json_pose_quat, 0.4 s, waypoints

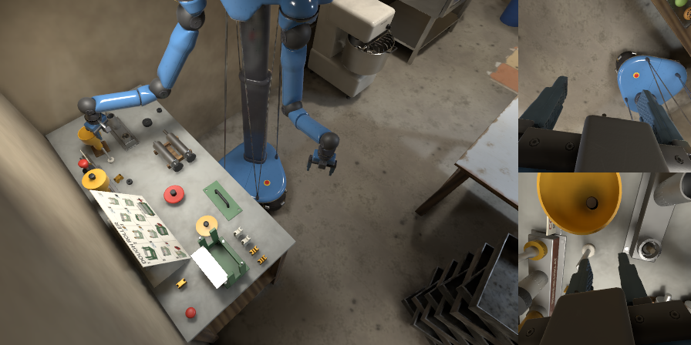R 433 -642 179, -4 -19 -98, -98 19 0, 36. L 351 441 174, 0 0 -100, 0 -100 0, 94. Base. Camera 1135 342 1380, -50 -12 -86, -26 97 1
{"right": {"position": [0.433, -0.642, 0.179], "rotation": [0.075, 0.633, -0.769, 0.060], "gripper": 0.036}, "left": {"position": [0.351, 0.441, 0.174], "rotation": [0.000, -1.000, 0.000, 0.000], "gripper": 0.094}, "base": [0.000, 0.000, 0.000]}

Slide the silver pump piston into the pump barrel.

{"right": {"position": [0.484, -0.639, 0.157], "rotation": [0.068, 0.820, -0.559, 0.103]}, "left": {"position": [0.351, 0.441, 0.175]}}
